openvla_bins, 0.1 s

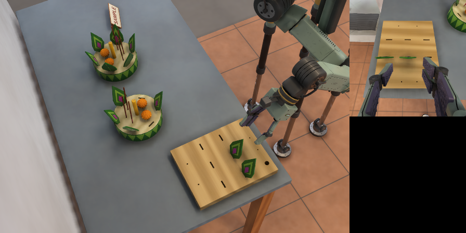R 243 44 1183, -50 66 56, -43 -75 51, 61. Base. Camera 1913, -7 -53 -84

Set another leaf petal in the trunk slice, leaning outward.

127 130 130 128 128 128 130 128 128 128
